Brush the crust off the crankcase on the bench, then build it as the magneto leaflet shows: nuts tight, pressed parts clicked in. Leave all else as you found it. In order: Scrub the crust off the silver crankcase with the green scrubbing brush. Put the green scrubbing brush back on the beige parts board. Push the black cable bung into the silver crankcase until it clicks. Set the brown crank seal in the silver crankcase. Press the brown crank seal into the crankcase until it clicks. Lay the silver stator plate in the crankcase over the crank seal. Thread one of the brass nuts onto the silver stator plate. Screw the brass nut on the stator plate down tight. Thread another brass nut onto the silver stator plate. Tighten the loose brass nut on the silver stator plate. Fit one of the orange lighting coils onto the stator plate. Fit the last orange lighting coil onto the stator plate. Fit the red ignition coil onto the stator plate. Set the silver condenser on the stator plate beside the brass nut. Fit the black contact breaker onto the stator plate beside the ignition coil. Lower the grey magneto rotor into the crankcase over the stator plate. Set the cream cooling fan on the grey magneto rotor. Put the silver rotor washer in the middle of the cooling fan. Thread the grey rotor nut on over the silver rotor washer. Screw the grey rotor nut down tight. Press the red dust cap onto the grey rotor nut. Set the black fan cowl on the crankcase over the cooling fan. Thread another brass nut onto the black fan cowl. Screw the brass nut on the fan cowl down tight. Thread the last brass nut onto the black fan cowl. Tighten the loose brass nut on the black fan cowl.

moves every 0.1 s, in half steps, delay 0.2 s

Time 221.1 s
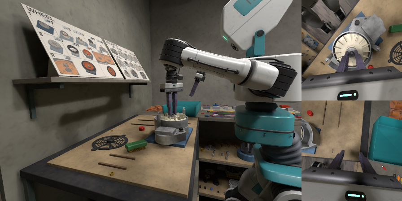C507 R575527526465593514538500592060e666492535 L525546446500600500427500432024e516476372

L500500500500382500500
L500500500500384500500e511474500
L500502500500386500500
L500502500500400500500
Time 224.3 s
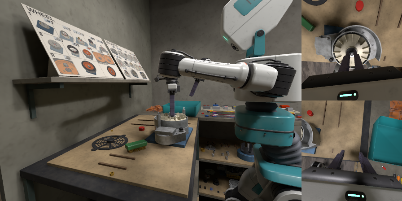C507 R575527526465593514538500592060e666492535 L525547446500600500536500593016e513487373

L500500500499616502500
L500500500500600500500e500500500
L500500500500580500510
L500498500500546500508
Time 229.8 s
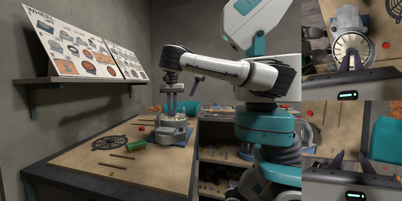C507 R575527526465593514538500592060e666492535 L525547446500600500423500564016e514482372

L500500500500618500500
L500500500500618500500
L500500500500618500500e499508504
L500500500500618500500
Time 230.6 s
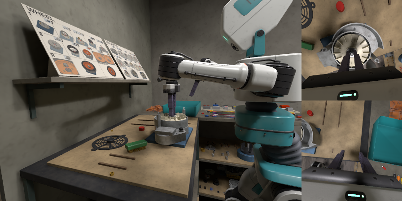C507 R575527526465593514538500592060e666492535 L525547446500600500580500560016e513489373

L500500500500580500510
L500500500500546500508
L500500500500516500500
hold
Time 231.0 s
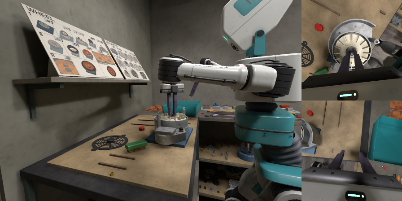C507 R575527526465593514538500592060e666492535 L525547446500600500599500517018e512491373

L500500500500492500500e501488496
L500498500500450500500e503484499
L500496500500406500500
L500496500500386500500
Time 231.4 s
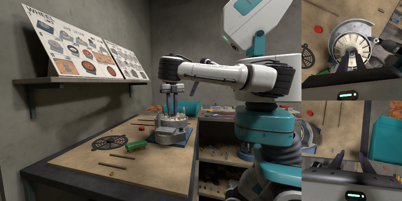C507 R575527526465593514538500592060e666492535 L525547446500600500595500531024e513489373

L500498500500382500500
L500500500500382500500
L500500500500382500500
L500500500500382500500
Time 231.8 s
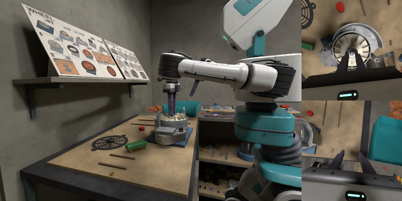C507 R575527526465593514538500592060e666492535 L525547446500600500526500597024e513487373

L500500500500382500500e503482497
L500500500500382500500
L500498500500382500500
L500500500502382501500
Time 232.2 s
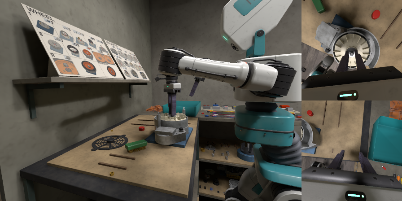C507 R575527526465593514538500592060e666492535 L525546446500600499450501586024e514483373

L500500500502382501500
L500500500500382500500
L500500500500382500500e505482498
L499500502500384500500
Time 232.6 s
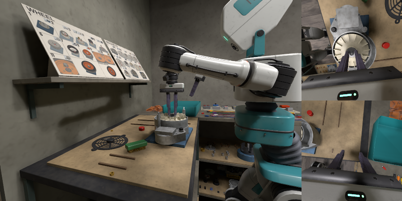C507 R575527526465593514538500592060e666492535 L525546446500600500401500514024e514481372

L500500500500384500500
L500500500500382500500e508476497
L500498500500382500500
L500500500500382500500
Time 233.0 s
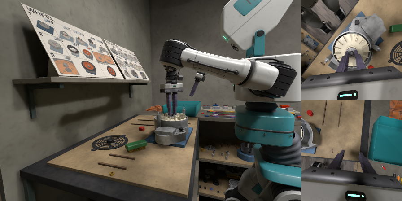C507 R575527526465593514538500592060e666492535 L525546446500600500435500424024e516476372

L500502500500382500500
L500500500500382500500
L502500501500386500500
L500502500500400500500
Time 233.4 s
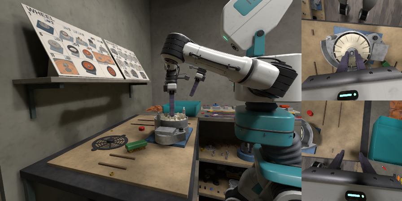C507 R575527526465593514538500592060e666492535 L525547447500600500519500402024e517472372

L500504500500420500476e510480502
L500502500500454500500
hold
L500500500500498500500
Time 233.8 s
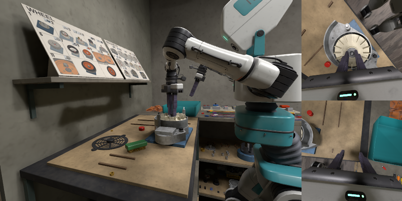C507 R575527526465593514538500592060e666492535 L525547446500600500563500422017e519468372

L500500500500508500500
L500500500500546500500
L500500500500584500500
L500500500500602500500
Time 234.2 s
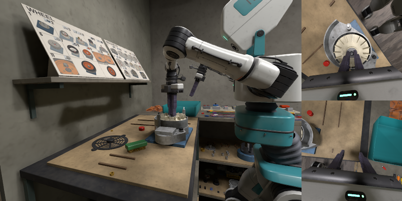C507 R575527526465593514538500592060e666492535 L525547446500600500543500410016e519469372

L500500500500604500500
L500500500500604500500
L500500500500606500500
L500500500500606500500e494516500
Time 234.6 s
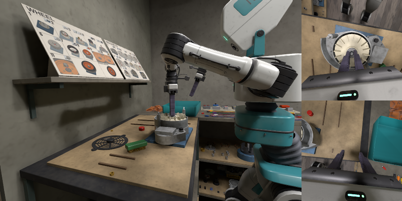C507 R575527526465593514538500592060e666492535 L525547446500600500475500403016e516474372

L500500500500606500500
L500500500500606500500
L500500500500604500500
L500500500500604500500e497512503
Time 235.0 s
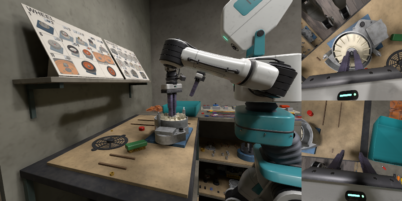C507 R575527526465593514538500592060e666492535 L525547446500600500408500460016e515478372

L500500500500606500500
L500500500500606500500
L500500500500606500500
L500500500500606500500
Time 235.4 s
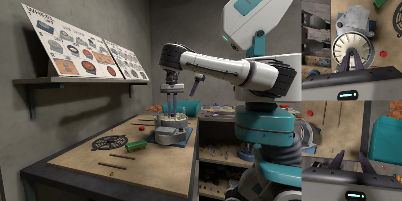C507 R575527526465593514538500592060e666492535 L525547446500600500404500529016e514482372

L500500500500604500500e497510501
L500500500500604500500
L500500500500604500500
L500500500500594500500
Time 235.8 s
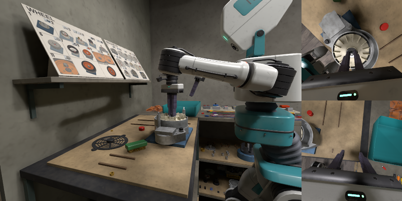C507 R575527526465593514538500592060e666492535 L525547446500600500454500589016e513485372

L500500500500582500500
L500500500500572500500
L500500500500562500500
L500500500500554500500e501498503
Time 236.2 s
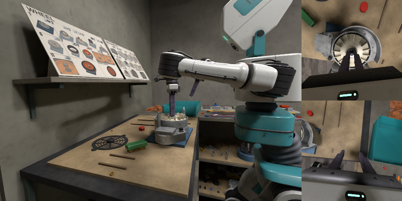C507 R575527526465593514538500592060e666492535 L525547446500600500516500599016e513487373

L500500500500548500500
L500500500500544500500
L500500500500538500500
L500500500500524500500
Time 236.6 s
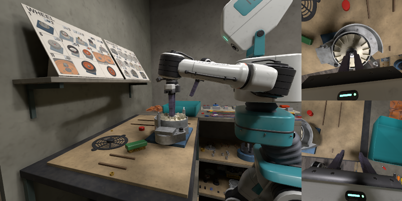C507 R575527526465593514538500592060e666492535 L525547446500600500551500586016e513487373

hold
hold
L500500500500518500500
L500500500500530500500
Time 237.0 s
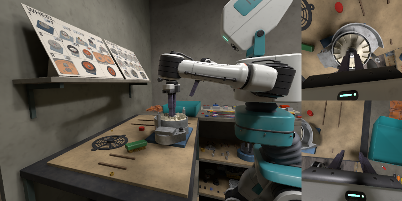C507 R575527526465593514538500592060e666492535 L525547446500600500560500580017e513488373

L500500500500532500500
L500500500500528500500
L500500500500518500500
hold
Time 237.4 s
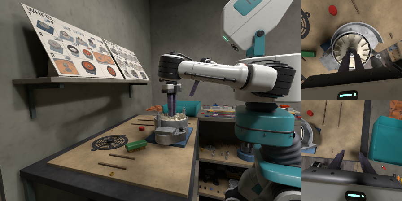C507 R575527526465593514538500592060e666492535 L525547447500600500574500567018e513489373

hold
L500500500500502500510
L500500500500502500505
hold
hold
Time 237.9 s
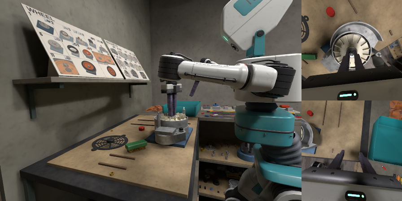C507 R575527526465593514538500592060e666492535 L525547447500600500575500566020e513489373

hold
hold
L500498500
L497486501
L492474505499498502500
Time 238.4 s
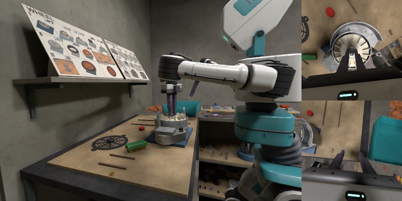C507 R575527526465593514538500592060e666492535 L525547446500600500576500565023e513489373

L471470519502492505500
L447472531503484508528
L428474543506474513500
L417480550509468516500
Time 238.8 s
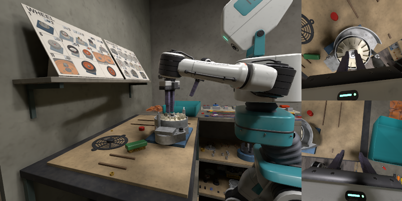C507 R575527526465593514538500592060e666492535 L516540452496600502569502572023e514486376

L412496550510466519500
L409514547512464520500
L416538541514466518500
L423558533513470516500
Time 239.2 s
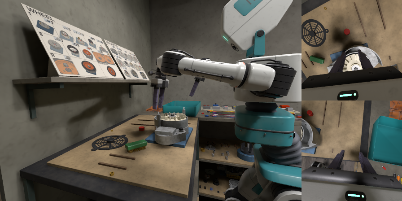C507 R575527526465593514538500592060e666492535 L500540461484599505551504586051e517485383

L431572529511480511500
L437574525508488507500
L448572519
L460564515
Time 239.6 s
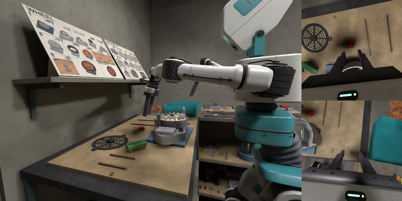C507 R575527526465593514538500592060e666492535 L483556468475596509535500594051e517492388

L477548510
L492530505
L499514502
L500504500
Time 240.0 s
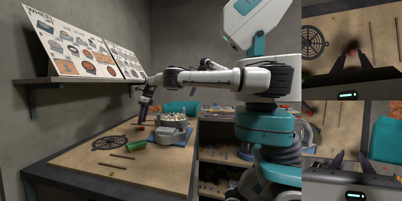C507 R575527526465593514538500592060e666492535 L478565470474596509535500594051e518498392

hold
hold
L500514500
L500528500
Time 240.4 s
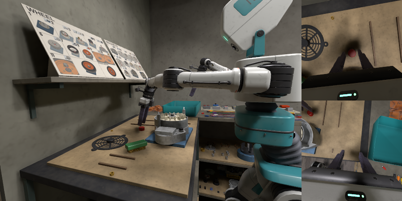C507 R575527526465593514538500592060e666492535 L478566470474596510535500594051e518498391

L500534500
L500530500
L500518500
L500506500500500500460
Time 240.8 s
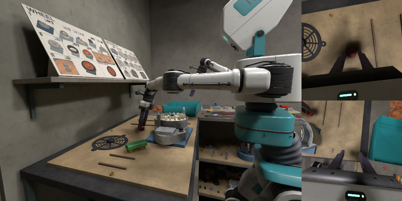C507 R575527526465593514538500592060e666492535 L478572470474596510535500594051e518502392

L500502500500500500460
L500500500500500500460
hold
L500500500500500500460
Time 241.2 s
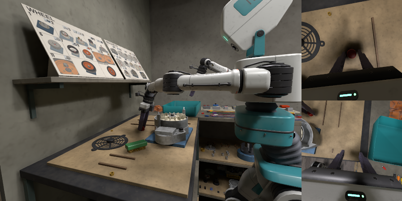C507 R575527526465593514538500592060e666492535 L478573470474596510535500594037e518502392

L500500500500500500490
L500498500500500500490
L501484498500500500490
L505464498
L517436494
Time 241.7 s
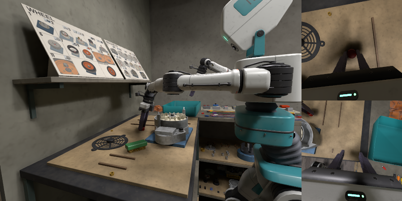C507 R575527526465593514538500592060e666492535 L479570470474596510535500594037e518501391

L532414489
L542406484499510497500
L550410481499520497500
L562424472499528497500
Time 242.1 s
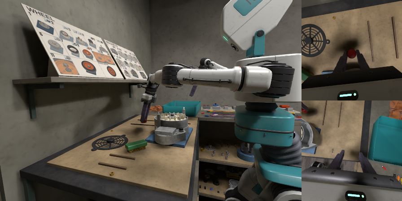C507 R575527526465593514538500592060e666492535 L486552467475596511540500592037e516492387

L576438463499536497500
L587458456498540499500e489470438
L593474452498542499500
L596482451499540497500
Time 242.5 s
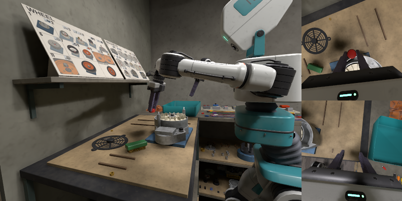C507 R575527526465593514538500592060e666492535 L503539459478596517563500577037e514484374

L591486451499536497500
L578492457498528499500
L562500468498518499500
L537512482499510497500
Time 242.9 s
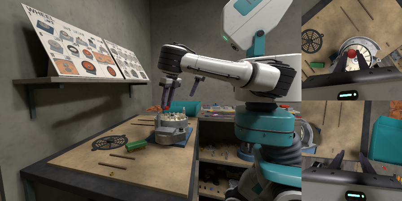C507 R575527526465593514538500592060e666492535 L521537449482596522580501560037e512483363

L515520493
L504516500
L500506500
hold
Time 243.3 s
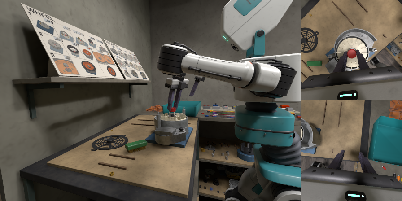C507 R575527526465593514538500592060e666492535 L525539447484596522582500558037e512484361

hold
L500510500
L498520499
L497526501
L500526500
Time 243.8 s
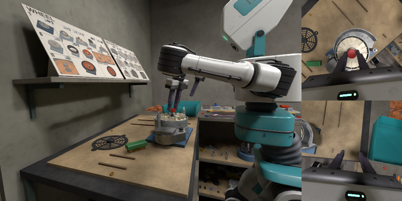C507 R575527526465593514538500592060e666492535 L525542447484596522582500558037e512485361

L500524500
L500524500
L500526500500500500500
L500534500
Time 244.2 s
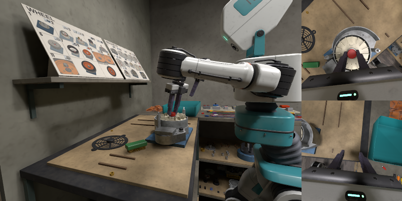C507 R575527526465593514538500592060e666492535 L524545447484596523582500558037e511487361

hold
L502532501
hold
hold
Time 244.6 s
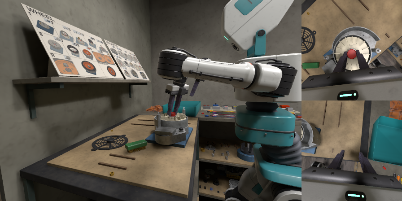C507 R576527525465593514538500592060e666492535 L524546447483595524582500558037e511488360

L502522501
L502514501
L502508501
L502502501499500497510
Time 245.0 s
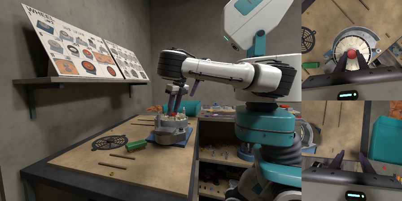C507 R576527526465593514538500592060e666492535 L524546447483596523582500558037e511488361

L502500501499500497509
hold
L502500501500500500500
hold
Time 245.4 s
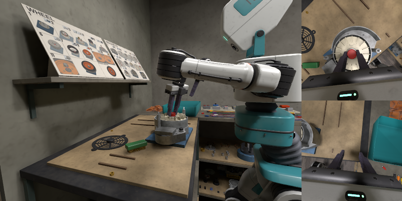C507 R575527526465593514538500592060e666492536 L525546447484596522582500558046e511488361

hold
L500496500
L500482500
L498464499
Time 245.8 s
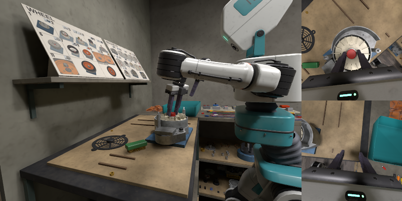C507 R575527526465593514538500592060e666492535 L525546447484596523582500558046e511488361

L488440498
L475426493500496500500
L450444485498492499500e506474483
L428474481498488499500e502490477
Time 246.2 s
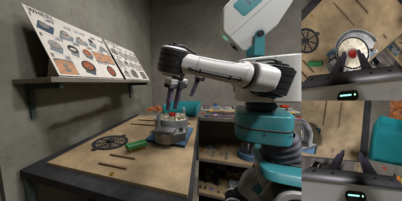C507 R575527526465593514538500592060e666492535 L522534446483596523581500559046e512483360

L412508479500484500500e497510473
L404532476500482500507
L403542474498478499500
L403544474498474499500
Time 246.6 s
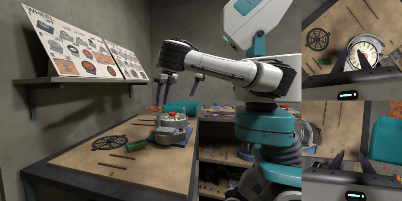C507 R575527526465593514538500592060e666492535 L501535441482596519572500569046e512484355

L403544474499474502500
L405544474501474503500
L405544474501474503500
L404544476501474503500
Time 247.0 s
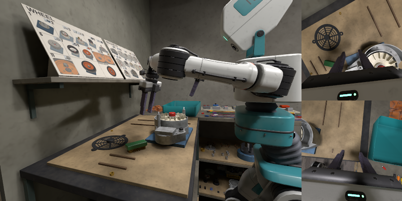C507 R575527526465593514538500592060e666492535 L479545435478597515557500582053e511489353

L404544476499474502500
L404542476499474502500
L404542476501478503500
L406544477501480503500
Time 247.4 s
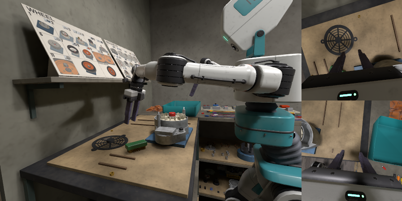C507 R575527526465593514538500592060e666492535 L461553430476597510542501591053e510494356

L416542479500484504500
L431540484500490504500
L458534492501494503500
L485526501
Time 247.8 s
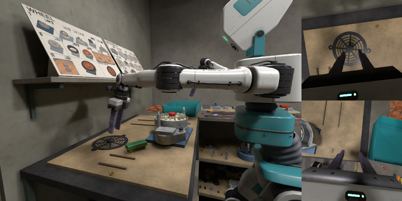C507 R575527526465593514538500592060e666492535 L441564425474596508530501595053e510499364

L497514503
L499504502
hold
hold
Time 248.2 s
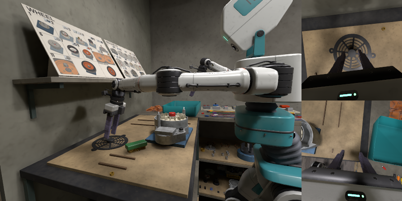C507 R575527526465593514538500592060e666492535 L440567425473596508530501595053e510501366

L502512501
L500524500
L500528500501498498500
L500524500
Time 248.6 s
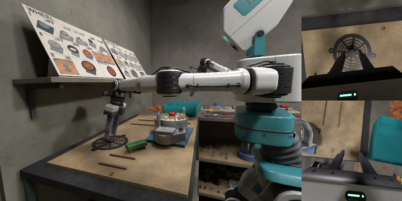C507 R575527526465593514538500592060e666492535 L440569425473596508530501595053e510502365

L500514500500500500500
L500506500
hold
L500500500500500500460
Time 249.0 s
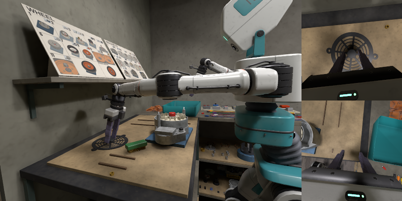C507 R575527526465593514538500592060e666492535 L440573425474596508529500596053e510504366

L500500500500500500460
L500500500500500500460
hold
L500500500500500500463
hold
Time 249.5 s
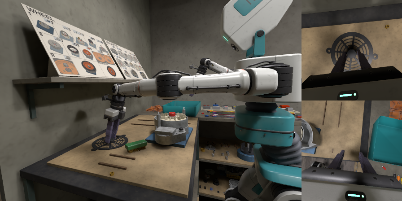C507 R575527526465593514538500592060e666492535 L440573425473596508529500596037e510504366

L500496500
L503484499
L507464498
L523438491
L540418485
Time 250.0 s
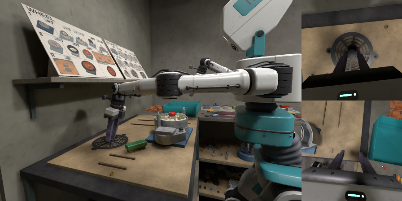C507 R575527526465593514538500592060e666492535 L441570425473596508529500596037e510502365

L550408483500502500500
L554408482501504498500
L561412485501506498500
L569418492499510497500
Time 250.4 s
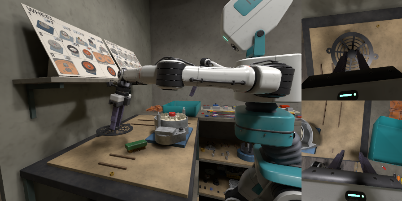C507 R575527526465593514538500592060e666492535 L451551422473596509531500595037e510494353

L578430504499512497500e510460474
L589444515499514497500e508470479
L597464526498516499500e505478491
L600480536500516500500
